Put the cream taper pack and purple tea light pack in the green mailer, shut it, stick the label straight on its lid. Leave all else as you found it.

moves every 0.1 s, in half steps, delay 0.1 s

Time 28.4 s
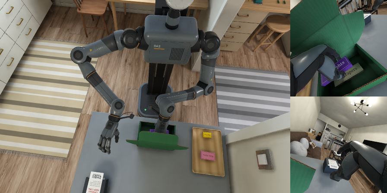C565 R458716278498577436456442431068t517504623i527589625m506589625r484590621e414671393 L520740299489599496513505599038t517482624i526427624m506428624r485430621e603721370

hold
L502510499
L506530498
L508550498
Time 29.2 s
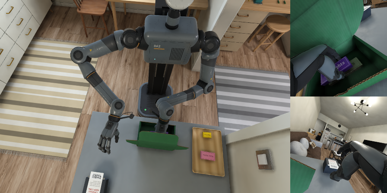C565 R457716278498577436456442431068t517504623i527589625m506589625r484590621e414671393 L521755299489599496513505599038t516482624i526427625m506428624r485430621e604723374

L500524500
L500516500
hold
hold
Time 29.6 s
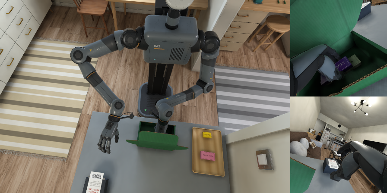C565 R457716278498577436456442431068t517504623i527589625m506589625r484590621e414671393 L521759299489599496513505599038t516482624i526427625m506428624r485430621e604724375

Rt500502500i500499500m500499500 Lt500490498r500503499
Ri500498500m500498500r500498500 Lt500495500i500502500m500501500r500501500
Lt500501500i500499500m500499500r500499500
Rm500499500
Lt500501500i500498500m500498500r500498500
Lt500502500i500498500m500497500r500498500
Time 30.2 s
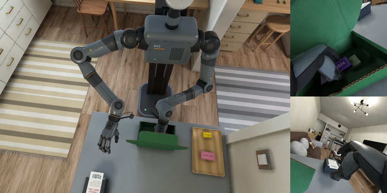C565 R457716278498577436456442431065t517506623i527588625m506588625r484588621e414671393 L521759299489599496513505599041t516484624i526426625m506427624r485429622e604724375

Lt500503500i500497500m500496500r500497500
Lt500507500i501492500m500491500r499489500
Lt500510500i501489500m500489501r499485499
Li501491500
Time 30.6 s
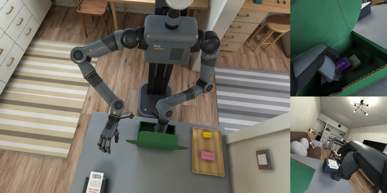C565 R457716278498577436456442431065t517506623i527588625m506588625r484588621e414671393 L521759299489599496513505599052t516488624i527420625m506420624r485421622e604724375

Lt501504500m500495500
Lr500499500
hold
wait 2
L501484502e504494491
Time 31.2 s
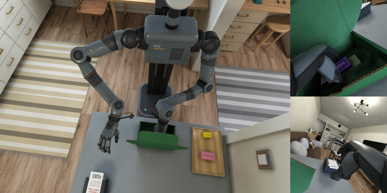C565 R457716278498577436456442431065t517506623i527588625m506588625r484588621e414671393 L521759299489599496513505599065t517494624i527413625m506412625r484412621e604724375

L502456501
L504428499
L504408501
L525412499494496502500
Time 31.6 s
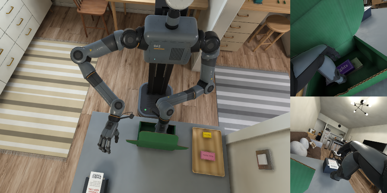C565 R457716278498577436456442431065t517506623i527588625m506588625r484588621e414671393 L521747299489599496513506599065t517494624i527413625m506412625r484413621e604722371

L555428497486492504500
L584452498481488505500e564502530
L600472495477486506500e578502549
L606484494475484507500e578500564
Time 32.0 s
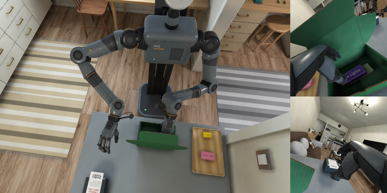C565 R457716278498577436456442431065t517506623i527588625m506588625r484588621e414671394 L535733298487598484506517598065t517494624i527413625m506412625r484413621e616722377

L604488494473484507500e574496573
L602490495475484507500e569494577
L602488495475484507500e560490577
L597484482475484507500e546490562
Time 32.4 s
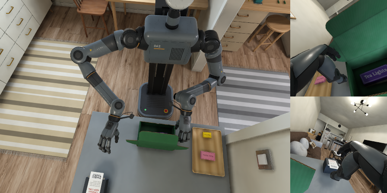C565 R457716278498577436456442431065t517506623i527588625m506588625r484588621e414671393 L558730296484592464493536593065t517494624i527413625m506412625r484413621e632720394

L585480460475484507500e525492539
L555474435477488506500e501498498
L521470416483490505500e480504456
R510502497 L497468405488492503500e465504431
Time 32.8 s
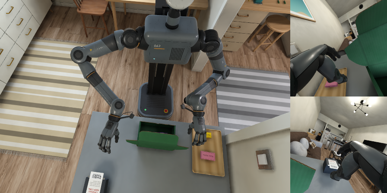C565 R458716278498577436456442431065t517506623i527588625m506588625r484588621e414672393 L573725285484583447482551584065t517494624i527413625m506412625r484413621e633720394

R525502493502500499500 L486468404490494503500e461498424
R538502494 L488470418490494503500e463496433
R540500495 L491478438492496502500e472496452
R528498496 L494486464496498501500
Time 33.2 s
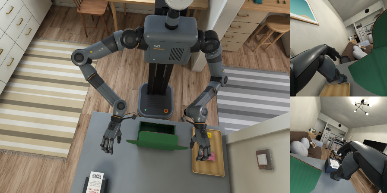C565 R463717277498578437456443431065t517506623i527588625m506588625r484588621e416675389 L570718265485579440477556580065t517494624i527413625m506412625r484413621e626719380

R512498499 L496494486
hold
hold
hold
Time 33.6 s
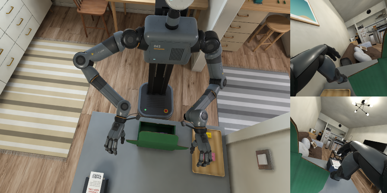C565 R466716276498578437456443431065t517506623i527588625m506588625r484588621e416676388 L570717262485578439476557579065t517494624i527413625m506412625r484413621e625719378

R508502498 L492502502
R516502498 L485502504
R516502506 L482502511
R515502517 L485502521
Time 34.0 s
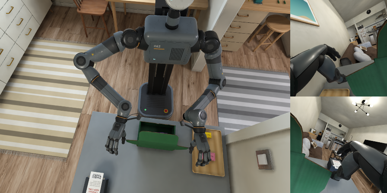C565 R468717276498578437456443431065t517506623i527588625m506588625r484588621e417677387 L568717263485578439476557579065t517494624i527413625m506412625r484413621e623719379

R518502526 L489502530
R519502530 L491502536t501501499
R524502535502500499500t502498501 L486502539
R528502536t504497501e499500502 L481502543t503502499
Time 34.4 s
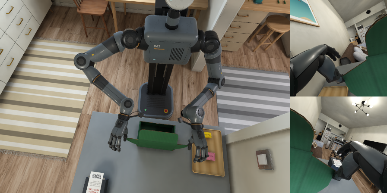C565 R471717282498578437456443431063t513508623i527588625m506588625r484588621e417678389 L566718269485578439477557579062t514492624i527413625m506412625r484413621e624721383

R538502533501496496500 L470504543501504504500t505503500
R545504529502490491500t506496500 L463506539504508507500t506503500e502504516
R544508515505482486500t506497500 L463508525509518512500t505503500
R535508501507476481500t506497500 L467508509512526515500t504503500
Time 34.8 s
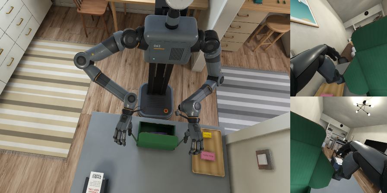C565 R479718289505579438458445427065t516506624i527588625m506588625r484588621e416677390 L560718278479579442479555581064t517494623i527413625m506412625r484413621e625722387

R527508493509472481500 L475508499513528517500
R520506490509470481500t503499500 L478506494513528517500
R516504489511470480500 L479504493514530515500t501500501
R516504489512470482500t501500500 L481504493514532513500
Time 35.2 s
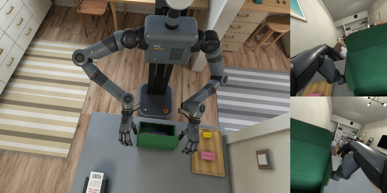C565 R485720288528580448469456416066t519504624i527588625m506588625r484588621e414673393 L554720278459580457492544590066t518496623i527413625m506412625r484413621e631717384

R516504489510470485500 L484504494513532511500t500499501
R514504490511468487500t500501500 L484504494515532510500
R512504491511468487500 L484504494515532510500
R512504491511468487500t500502500 L484504494515532508500
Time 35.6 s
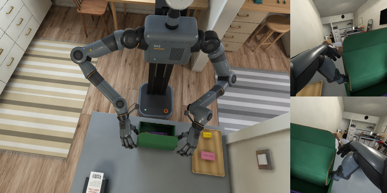C565 R489721286548580464486467407067t518504624i527588625m506588625r484588621e414670393 L549721278444580478512533594066t517495624i527413625m506412625r484413621e639706376

R514504492511468489500 L482506496514532506500t501499500
R514504492510466491500t500502500 L482504496512534507500
R514504492509466494500 L486504495512534505500t501499499
R514502492507466494500 L489504497511532503500e499430451
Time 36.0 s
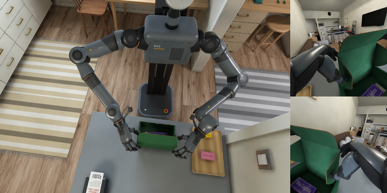C565 R492722285560578485508475404066t517505624i527588625m506588625r484588621e416664386 L546723277438578501534526591065t517495624i527413625m506412625r484413621e643689365

R515502494507466496500e521476455 L487504497509534502500e486456458
R514504496508466498500e523482454 L484504500508536500500e471488462
R514506498506464500500t501502500 L481502505506536498500
R515504500503464503500 L483502507503536495500t501498501
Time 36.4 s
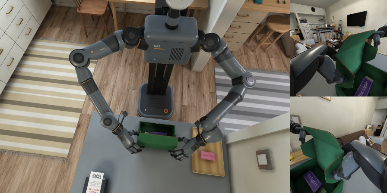C565 R496723284564577505533479408066t517505623i527588625m506588625r484588621e420660376 L543723278440577522556520580066t517495623i527413625m506412625r484413621e638685356

R515504502502464506500 L485504506500536494500
R514504505500466506500 L486504508498534494500t501498501
R511508511491474506500 L490508517489526497500t501497500
R510512520479484506500 L494514524477518500500
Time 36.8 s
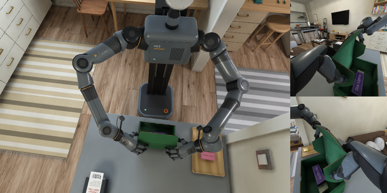C565 R498724285556580521557482420066t517505623i527588624m506588625r484588621e425659369 L541724280451580536576519563066t517495624i527413625m506412625r484413621e631686351

R508518531469492506500t500503500 L502518529469508502500
R507520533464498506500 L504520530464500504500
R505524532464500504500 L504524530464498504500t500497500e539514543
R504526528464500504500i500497501 L505526528464500506500e534514542
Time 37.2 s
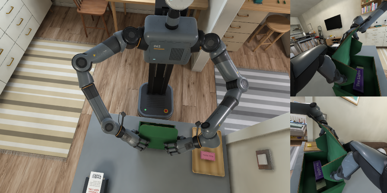C565 R499728291552585505562467429066t517506623i527589624m506588625r484588621e420664377 L541728285451585518578534552065t517494623i527413625m506412625r484413621e638690359

R503530526464500504500t500503501 L505528526464500506500
R501534525464500504500 L506530521464500506500t500497501
R496534522464500506500i500496500 L507530519466500503500
R495534518466500505500t500502500i500499500r500498500 L511530516469500500500
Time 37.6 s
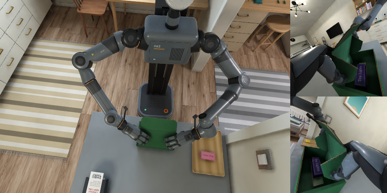C565 R500734295549585482564451441065t517506624i527590625m506588625r484588621e417676389 L542734290448585495577549540065t517494624i527412625m506412625r484413621e643695369

R495528512472500504500t500505500i500497500m500498500r500496500 L505522509474502497500t500498500
R496520507480500503500t500510499i500494500m500497499 L499514504481506493500
R497514503484498502500t501512499i499492500m500496499 L496508501485506492500i500501500m500501500r500504500
R499514502484498502500t501507500i500494500m500498500 L496506501487506489500t500495500i500503500m500502500r500505500
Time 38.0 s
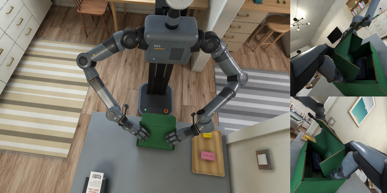C565 R499738297547582466566442451060t517511624i527590625m506585624r484584621e417686396 L543738291451585481580553529064t517493624i527412625m506412625r484413621e644697372

R499514502484498502500i499493500m500497500r500496500 L495504504486506487500
R499512502486498502500t500502500r500495500 L497502503487506489500t500494500i500504500m500503500r500503500
R498508501492498502500t499501500i500495500m500498500 Lt500496500r500503500
Rt499499500 L498502501t501498500r500503500
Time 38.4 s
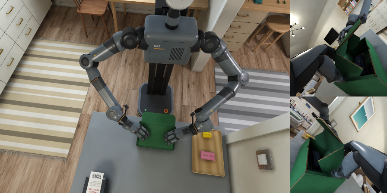C565 R499740298547578459567438459055t517514624i527588625m506582624r484580621e418691399 L543739292456586474585549520059t517491624i527415625m506415625r484418621e644696371

Ri500497500
Rt499498500m500501500 Lt501499500i500501500
R498506499 L502498499t500499500
R498508499 L517482495t500499500
